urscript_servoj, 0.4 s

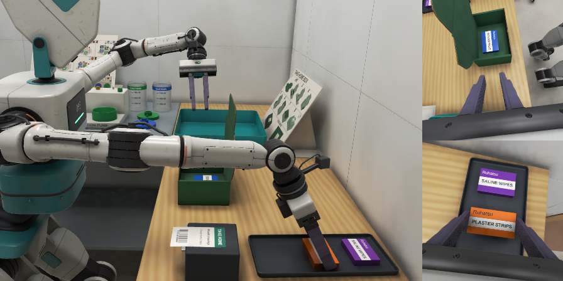R joints 97 27 -111 35 -76 58 7, 754 -353 22, 47 0 -88, 0 -100 0, 101. L joints 123 55 -106 82 -45 85 -63, 499 233 201, 5 -55 -83, -100 -1 -6, 31. Torso joints 238. Camera 431 -1148 564, 7 94 -33, 100 -7 3
servoj([1.6903, 0.4708, -1.9287, 0.6091, -1.3204, 1.0053, 0.1279]) # right
rq_move(55) # right
servoj([2.1404, 0.9609, -1.8559, 1.4248, -0.7889, 1.4841, -1.0946]) # left
rq_move(192) # left
set_torso([0.238])

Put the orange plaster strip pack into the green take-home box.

servoj([1.7054, 0.4741, -1.9282, 0.6170, -1.3215, 1.0185, 0.1306]) # right
rq_move(63) # right
servoj([2.1405, 0.9619, -1.8559, 1.4258, -0.7890, 1.4838, -1.0947]) # left
